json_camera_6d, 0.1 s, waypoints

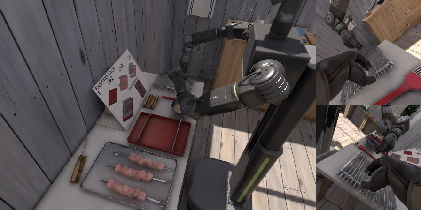R 198 -245 1405, 1 80 60, -29 58 -76, 24, tips 13 21 104, 20 57 105, 5 58 105, -8 34 56, -18 33 51. L 145 -125 1270, 6 68 73, -29 71 -64, 24, tips 12 -21 105, 20 -58 105, 5 -58 105, -9 -33 56, -18 -33 50. Base. Camera 858, 1 -73 -68
{"right": {"position": [0.198, -0.245, 1.405], "rotation": [0.958, 0.166, -0.236, -0.288, 0.579, -0.763], "gripper": 0.024, "thumb": [0.013, 0.021, 0.104], "index": [0.020, 0.057, 0.105], "middle": [0.005, 0.058, 0.105], "ring": [-0.008, 0.034, 0.056], "little": [-0.018, 0.033, 0.051]}, "left": {"position": [0.145, -0.125, 1.270], "rotation": [0.956, 0.172, -0.239, -0.288, 0.709, -0.644], "gripper": 0.024, "thumb": [0.012, -0.021, 0.105], "index": [0.020, -0.058, 0.105], "middle": [0.005, -0.058, 0.105], "ring": [-0.009, -0.033, 0.056], "little": [-0.018, -0.033, 0.050]}, "base": [0.000, 0.000, 0.000]}

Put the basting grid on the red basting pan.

{"right": {"position": [0.200, -0.245, 1.403], "rotation": [0.955, 0.168, -0.243, -0.295, 0.578, -0.761], "gripper": 0.023, "thumb": [0.013, 0.022, 0.104], "index": [0.020, 0.057, 0.105], "middle": [0.005, 0.058, 0.105], "ring": [-0.009, 0.033, 0.056], "little": [-0.018, 0.034, 0.050]}, "left": {"position": [0.147, -0.125, 1.269], "rotation": [0.955, 0.170, -0.245, -0.291, 0.707, -0.644], "gripper": 0.024, "thumb": [0.012, -0.021, 0.105], "index": [0.020, -0.058, 0.105], "middle": [0.005, -0.058, 0.106], "ring": [-0.009, -0.033, 0.056], "little": [-0.018, -0.033, 0.050]}, "base": [0.020, -0.010, 0.000]}
